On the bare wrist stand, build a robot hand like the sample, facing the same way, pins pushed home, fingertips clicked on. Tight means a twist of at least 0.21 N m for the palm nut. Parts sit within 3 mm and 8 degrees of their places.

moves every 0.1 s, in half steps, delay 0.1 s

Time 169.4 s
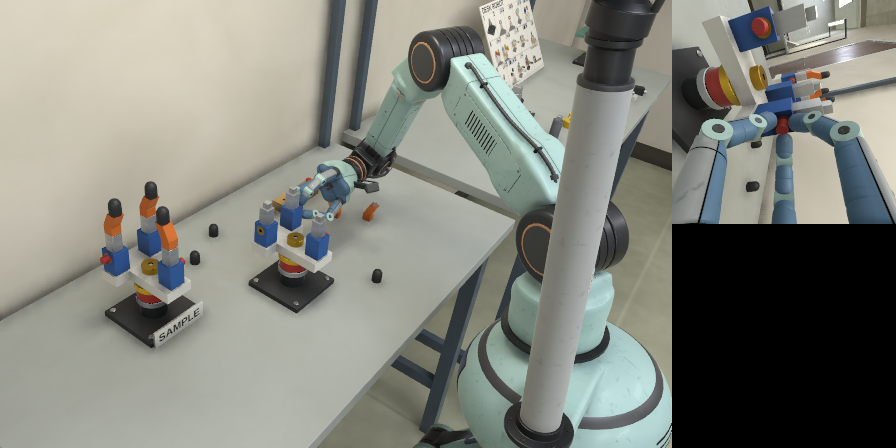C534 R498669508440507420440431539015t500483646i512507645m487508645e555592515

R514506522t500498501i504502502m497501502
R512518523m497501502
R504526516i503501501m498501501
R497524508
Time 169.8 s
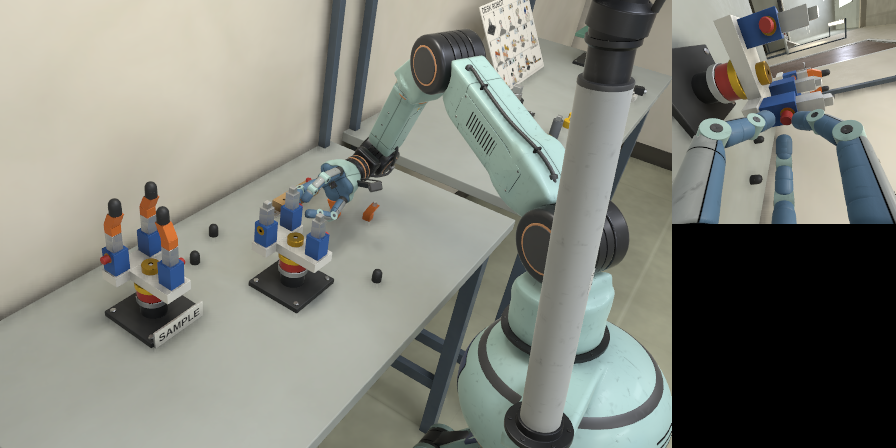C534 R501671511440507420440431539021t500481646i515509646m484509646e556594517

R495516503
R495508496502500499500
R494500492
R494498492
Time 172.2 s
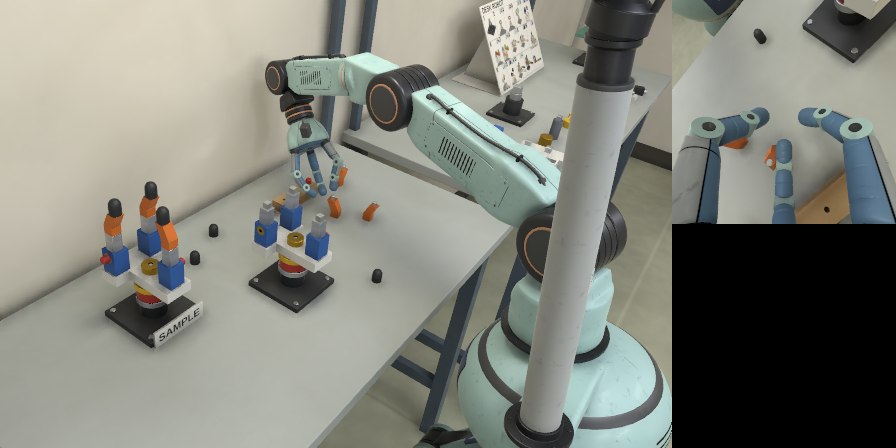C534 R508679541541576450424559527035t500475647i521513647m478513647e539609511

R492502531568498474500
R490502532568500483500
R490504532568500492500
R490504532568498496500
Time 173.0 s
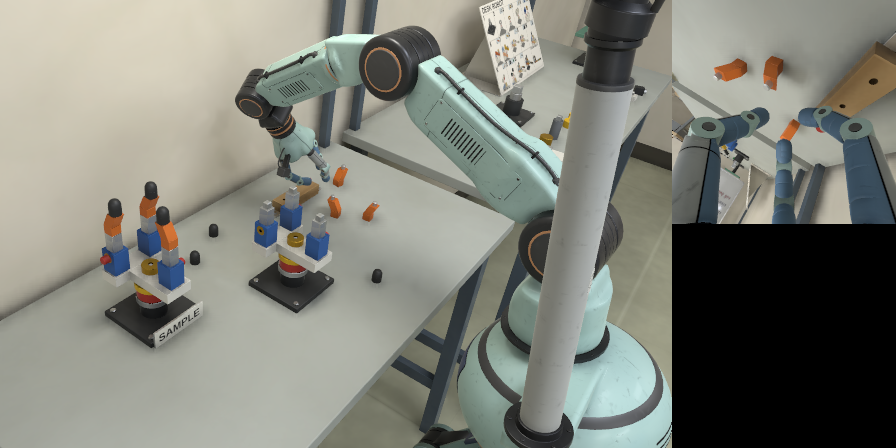C534 R505681559550581531432515572035t500475647i521513647m478513646e533588494

R492504536552490531500
R491506539547490534500
R491512539533490528500
R491520539519492519500
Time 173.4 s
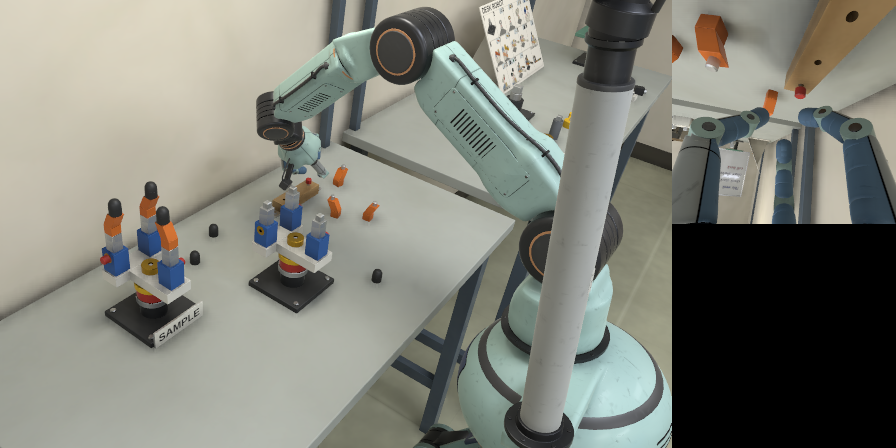C534 R502681568530573561430474566035t500474647i521513647m478513646e536579490

R494524528510496511500
R498526513
hold
R502506499
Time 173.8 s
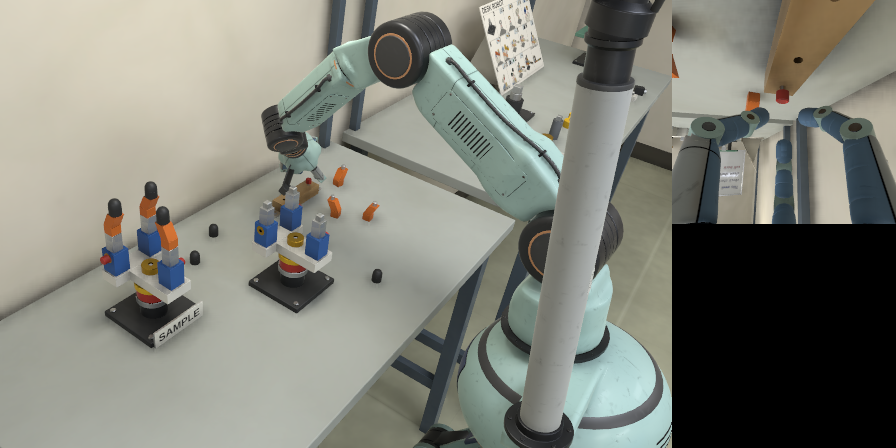C534 R501686573524571566430465563035t500474647i521513647m478513646e536582492

hold
hold
R499510498t500501500i500499500
R500522496t500504499i495496498m505497498
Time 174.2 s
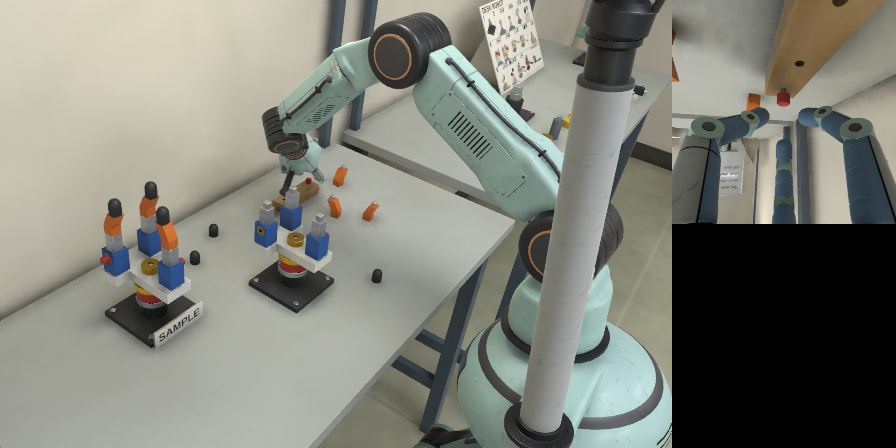C534 R501686573524571566430465562035t500474647i521513647m478513646e536582492

R500524496t500503500i498498500m503498500
R499520498t500505498i493496497m507496497
Rt500501501i500500501m500500501
R500504500t500505498i494497498m505497498
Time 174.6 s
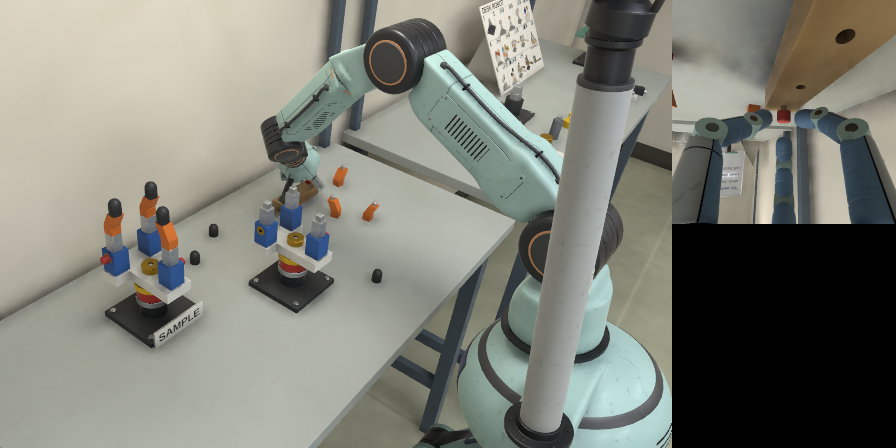C534 R501691572524571566430465562025t500479646i517510645m483510645e534584493

Rt500498501i502502502m497501502
Rt500499500m498501501
Rt500505502i496498501
Rt500505502i496497501
Rt500506500
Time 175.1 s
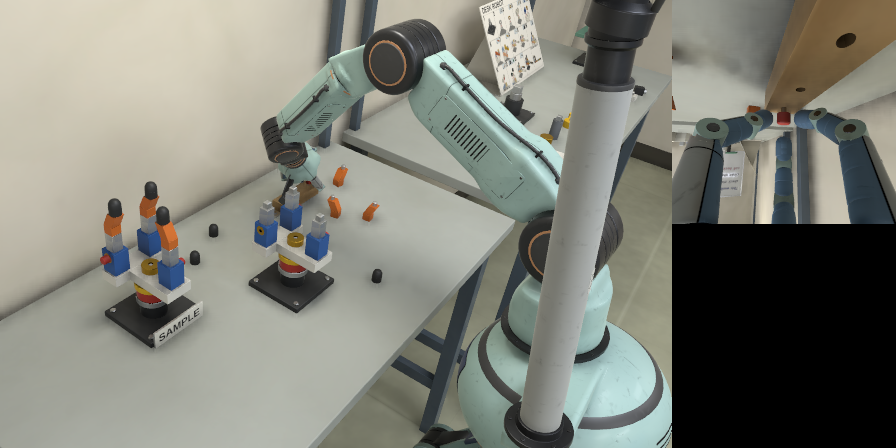C534 R501691572524571566430465562026t500479646i517510647m482510646e534585493

Rt500504499i497498500
Rt500505498i496498499
Rt500506498i495496498
Rt500507498i494495497
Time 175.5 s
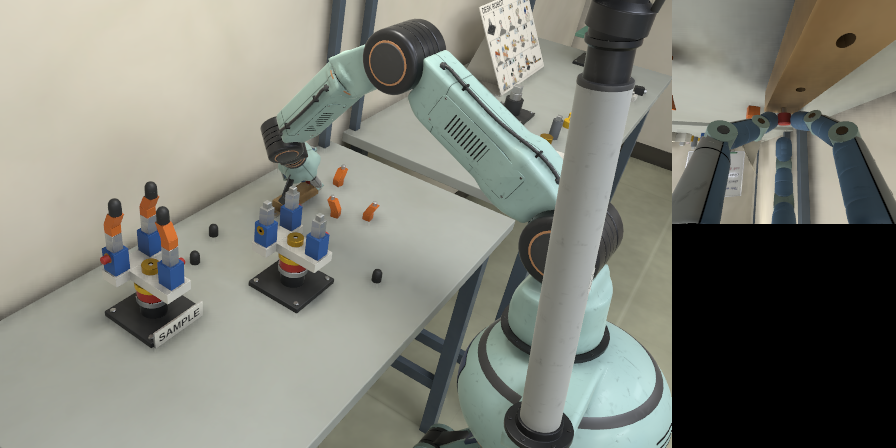C534 R501691572524571566430465562019t500485647i513508647m481511646e534585493

Rt500507498i493493497
Rt500507498i493492496
Ri494490495
hold
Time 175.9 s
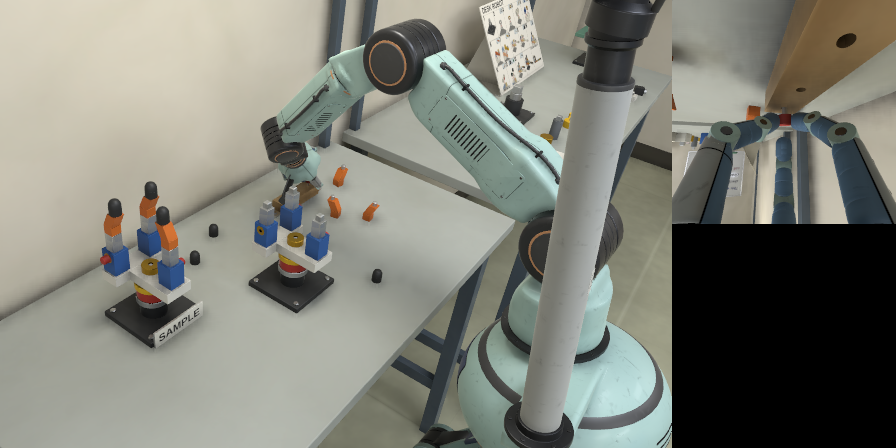C534 R501691572524571566430465562018t500487647i512509648m481511646e534585493

hold
R500480500
R500458500
R500436500
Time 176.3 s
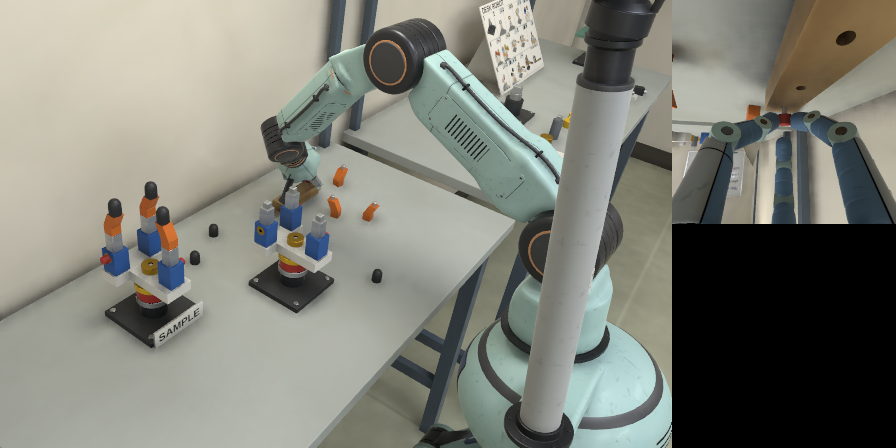C534 R501690572524571566430465562018t500487648i513508647m481511646e535584492

R500418500
R499398498
R498388492500498496500
R493388470499488485500
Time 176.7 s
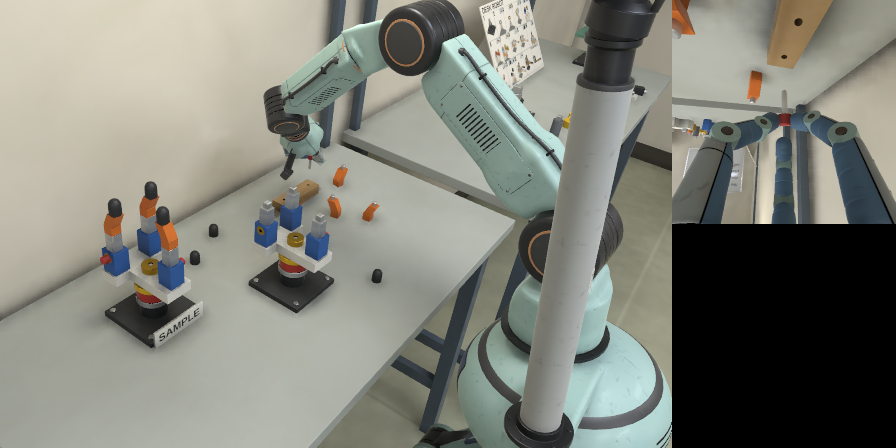C534 R501676572523571566430465562018t500487648i513508647m481511646e540573488

R484402443497476472500
R474428415495464460500
R467458393497456450500
R464474383499452446500
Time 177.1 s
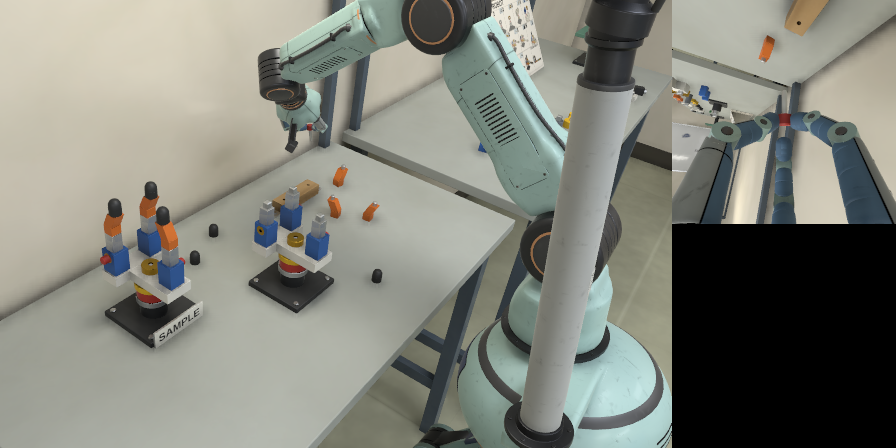C534 R498651560524568569415480549018t500487648i513508647m481511646e544562478

R463480382499452446500
R465482381501452445500
R465482381504454446500
R463484377506454447500
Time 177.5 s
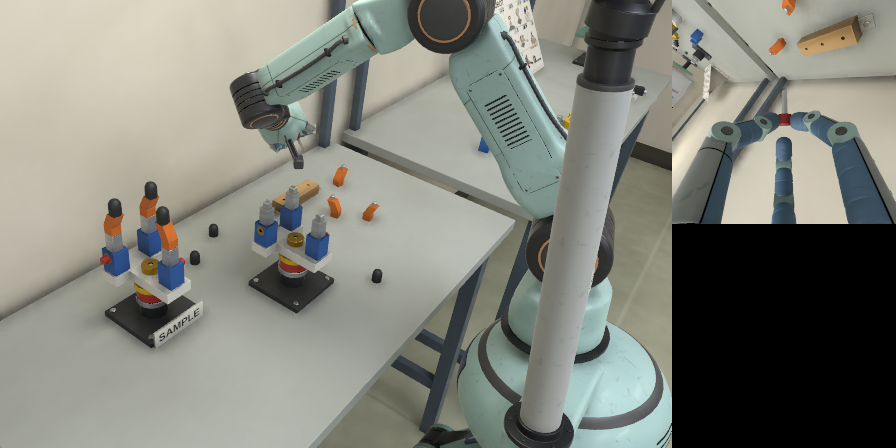C534 R490646535522558579403518514018t500487648i513508647m481511646e543557465

R463482377509454448500
R464482379511456447500
R466482382514456448500
R465482381516456449500
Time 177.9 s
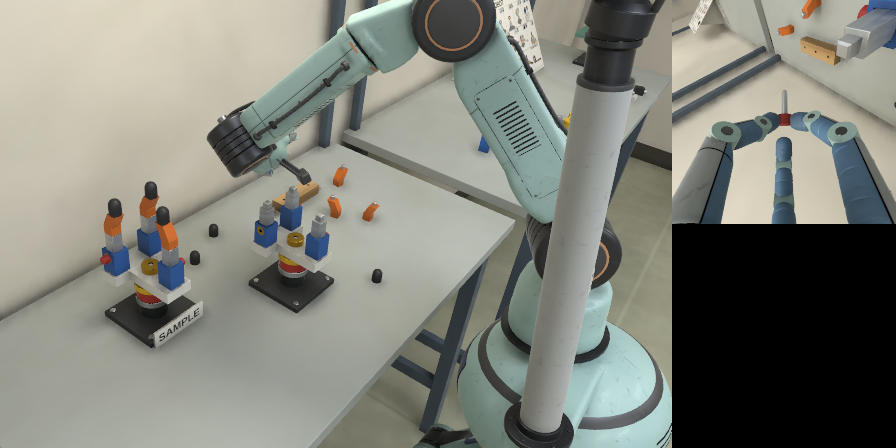C534 R483641509513545588417554485018t500487648i513508647m481511646e541556452

R465486381518458452500
R468504386520462456500
R471526396521464458500
R482562430517472468500
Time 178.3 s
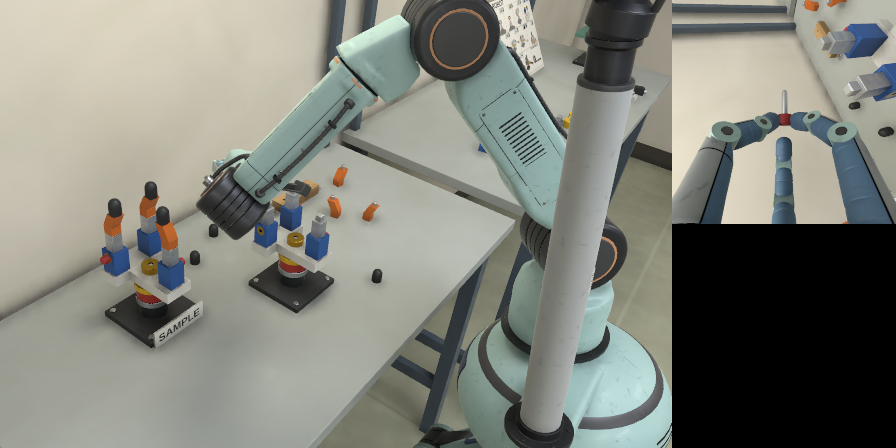C534 R475638483497530595450582472018t500487648i513508647m481511646e537558440

R494590467512482480500
R501596493
R502586504501498497500
R504572507
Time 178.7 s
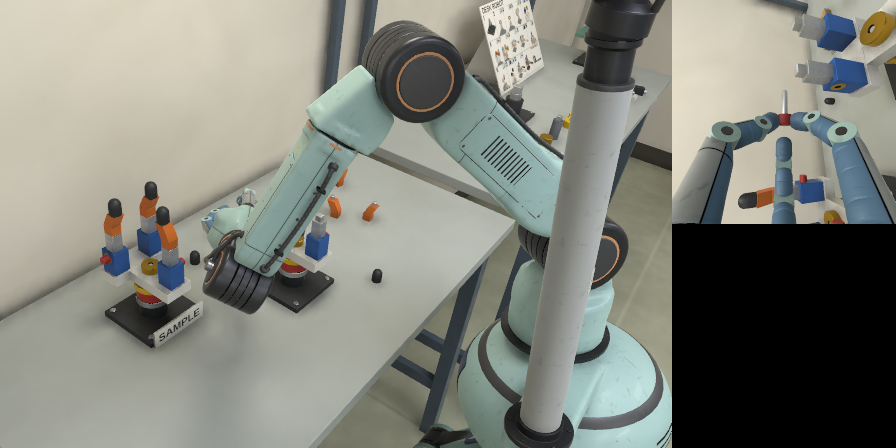C534 R473655473487522597469592475018t500487648i513508647m481511646e527569432

R505558504
R504544503
R501530502
R501516502
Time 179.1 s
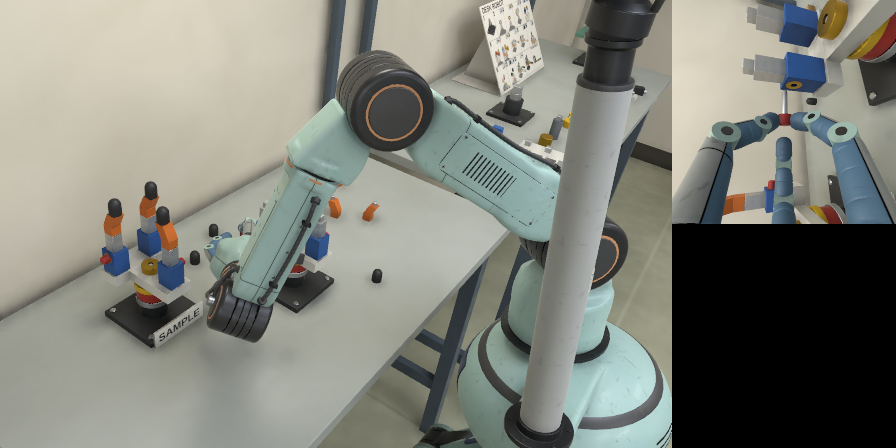C534 R474667474487522597469592475018t500487648i513508647m481511646e521578431

hold
hold
hold
R504498498502492499500
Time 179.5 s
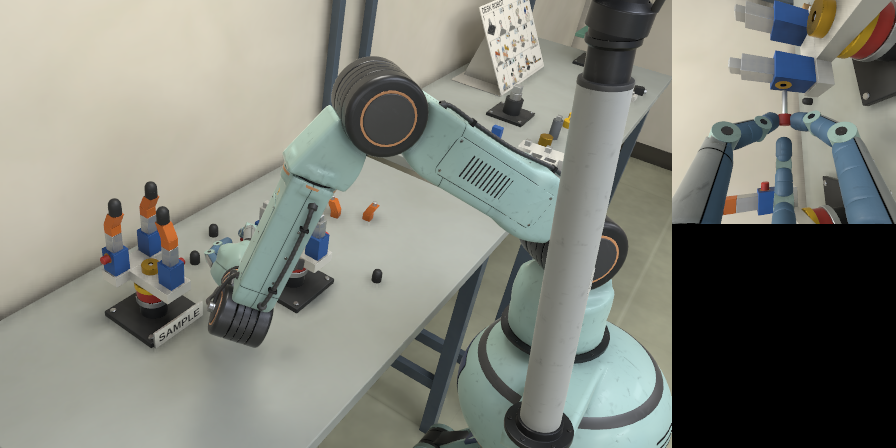C534 R474670474487522597469592475018t500487648i513508647m481511646e520579431

R509498495502488499500
R507498496502492499500
hold
hold
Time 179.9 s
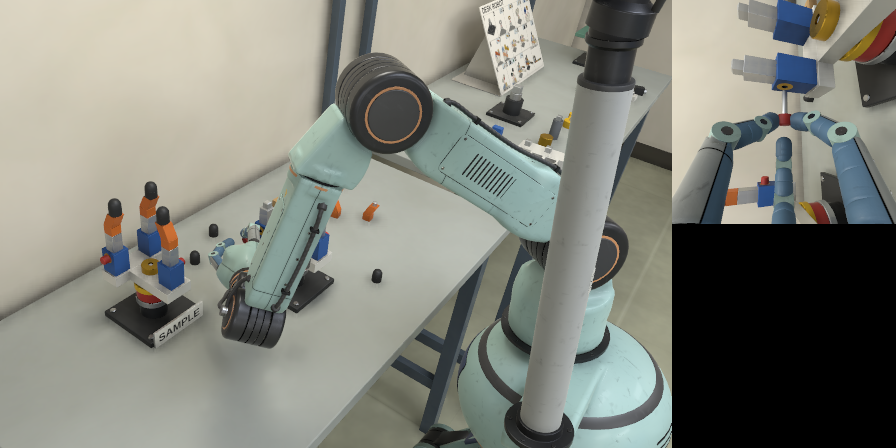C534 R475669474481521596471592474018t500487648i513508647m481511646e521578431

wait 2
R501500502
R502502504502502499500
R503502505
R504502507
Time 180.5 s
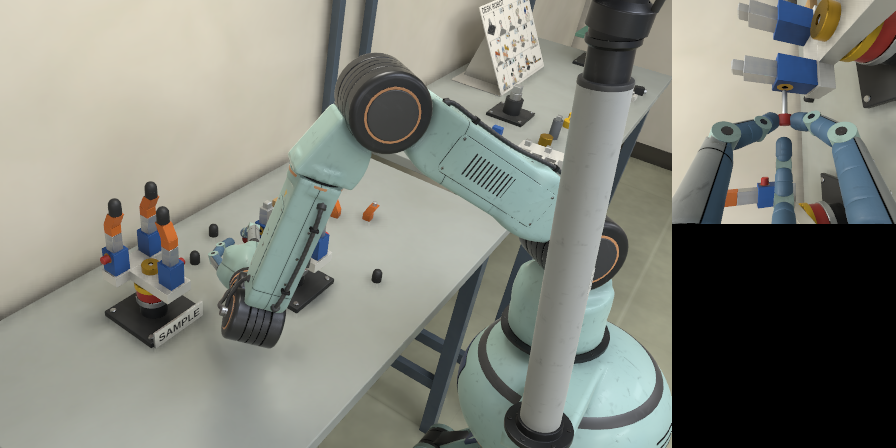C534 R475670474482521596471592475018t500487648i513508647m481511646e520578431

R506500508
R506500508
R506500508
R506500508
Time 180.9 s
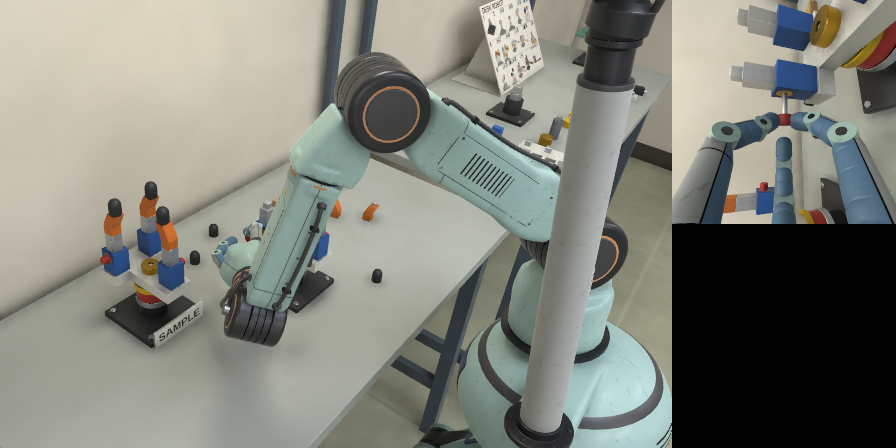C534 R476670476482520596471592475018t500487648i513508647m481511646e520578432

R506500508
R506500508
R506500508
R506500508
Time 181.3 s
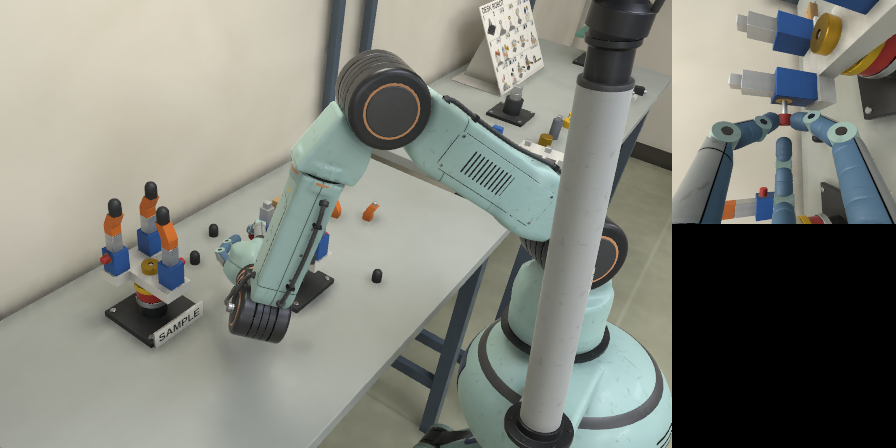C534 R478670478482520596471592475018t500487648i513508647m481511646e521578433

R506500508
R506500508
R504500507
R502500504
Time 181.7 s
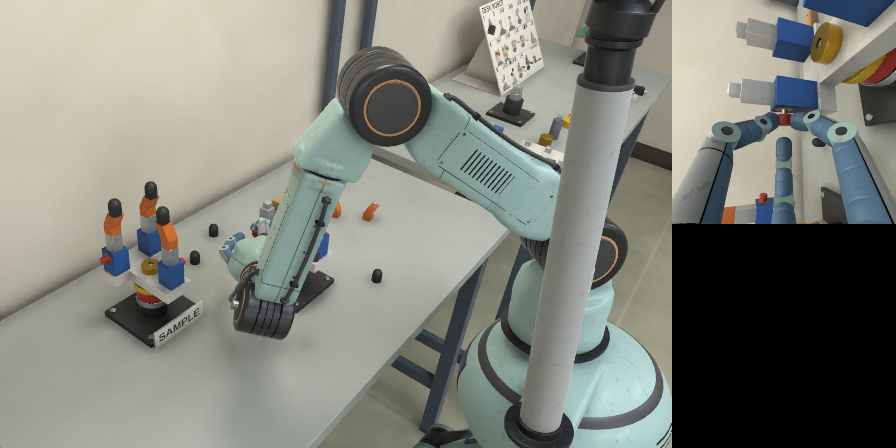C534 R479670479483520596471592475018t500487648i513508647m481511646e521577434

hold
hold
Rt500500499i500499500
Rt500499500i499500500
Rt500498500i502501500m498501500
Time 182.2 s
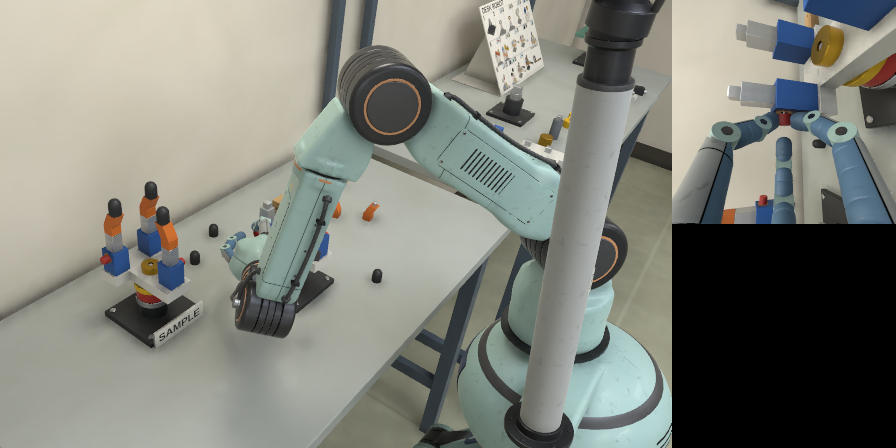C534 R479670480483520596471592475018t500486648i513508647m481511646e521577434

Rt500496500i503502500m496502500
Ri504501499m498501500
Rm502499500
Rt500497499m504498500
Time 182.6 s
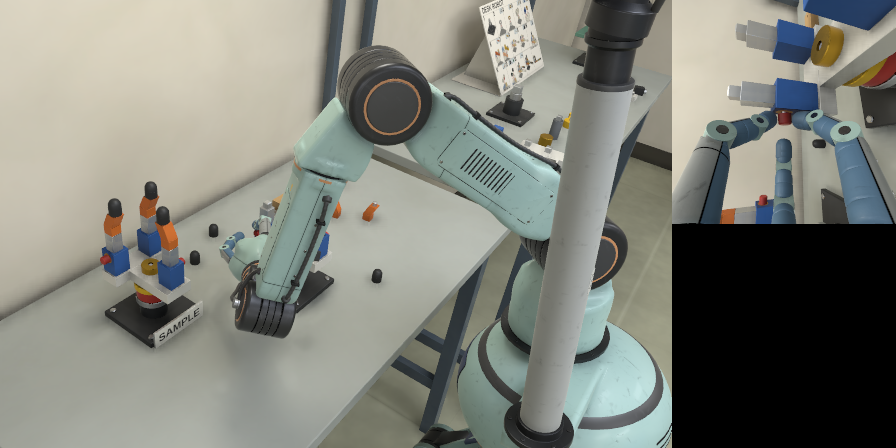C534 R479670480483520596471592475025t500482648i515510647m479512646e521577434

Rm504498500
R495500494
R487502484
R484510479
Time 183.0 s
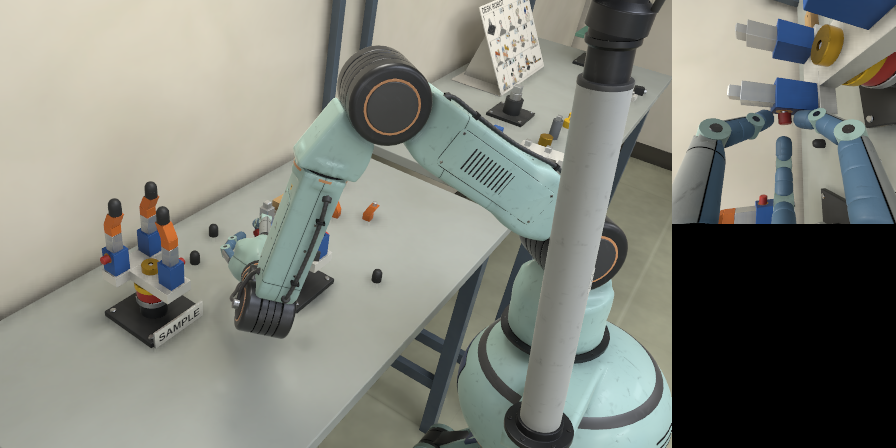C534 R479670479483520596471592475025t500480647i517510647m482510646e521577434

R489522483
R494524492t500501500
R499518498
R502510504
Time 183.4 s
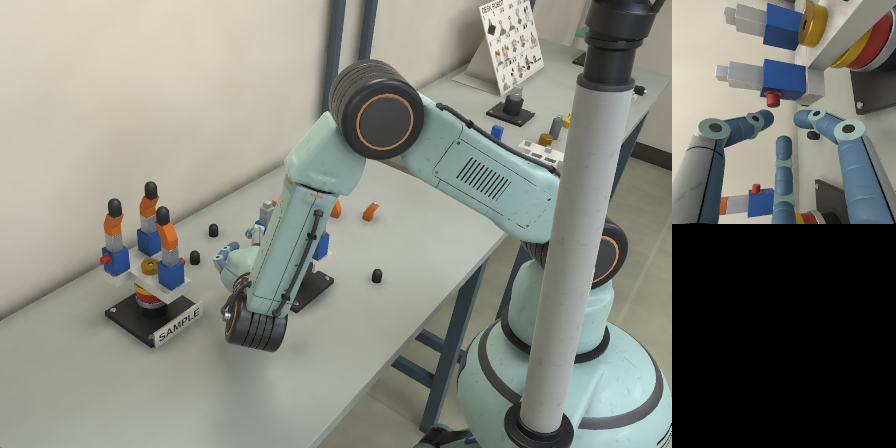C534 R476673476483520596471593475025t500479647i517510647m483510646e519581431

R505504506
R507500510
R507498510
R505498506
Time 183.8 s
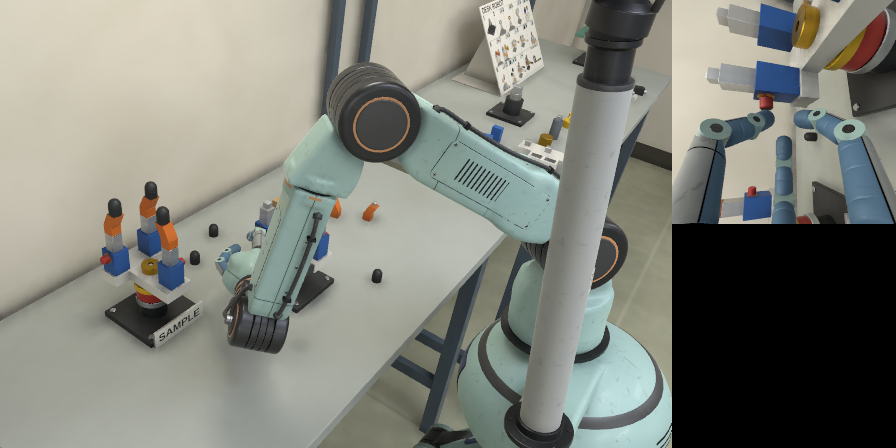C534 R477675477482520596471593475024t500480647i517510647m483510646e518582432

hold
hold
R502486495t500492500i505503500m495503500
R504468487t500488500i507504500m493504500
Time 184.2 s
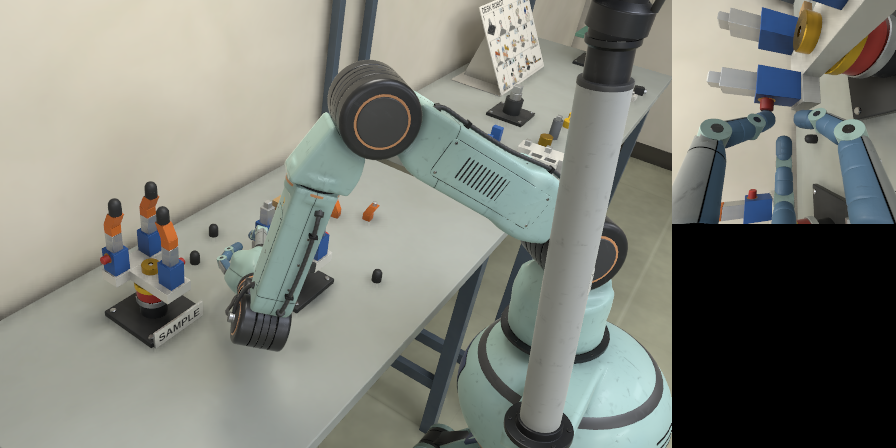C534 R478674478482520596471593475023t500481646i517510647m483510646e519581432

R504452478497504499500
R505446475493512499500t500496500
R500456482479534499500i502501500
R495470491464556501500
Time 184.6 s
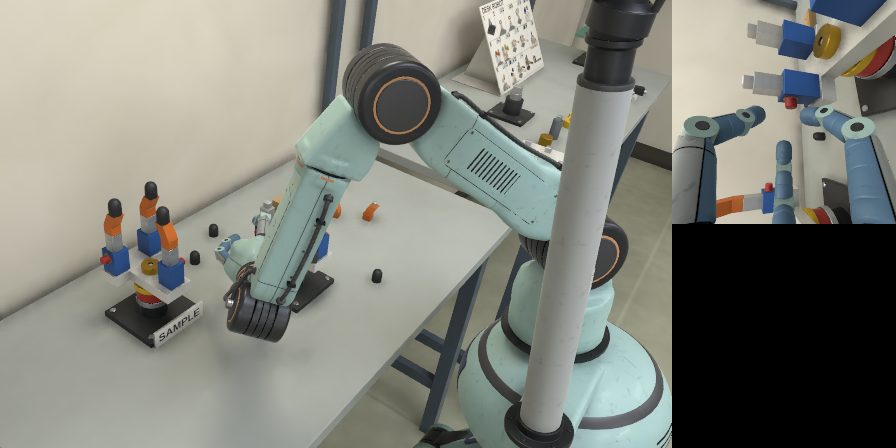C534 R479665474486523596471592474040t500470646i523514647m476514646e524574431

R494480497453562504500t500501500
R497482499448560509500
R498480501445556515500
R498480501444552522500
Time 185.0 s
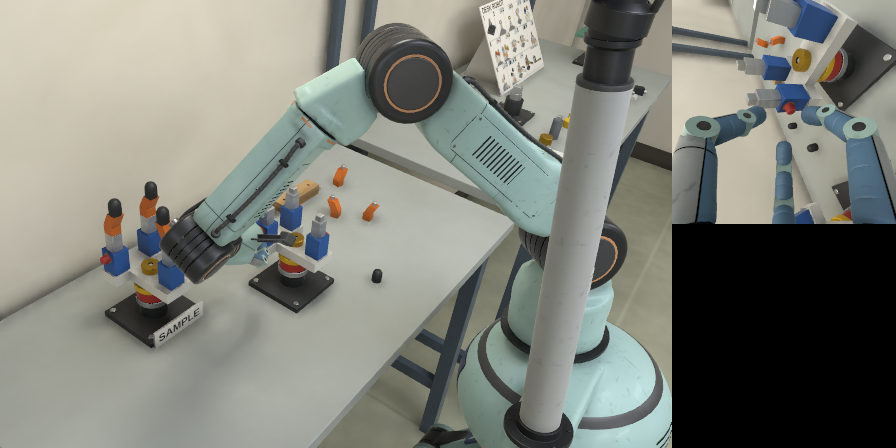C534 R479661472520548585457583464041t500471646i524514647m476514646e526569437

R500480504443548529500
R501482506444544536500
R503482505446542544500
R505482506449540549500
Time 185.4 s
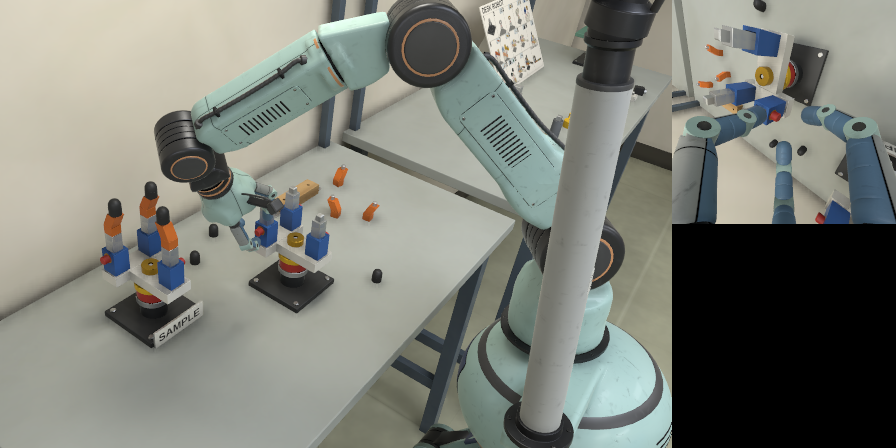C534 R479658471533585541425550456041t500472646i524514647m476514646e534561448

R505478506454536551500
R505474506461530547500
R504462503477518530500
R505446504
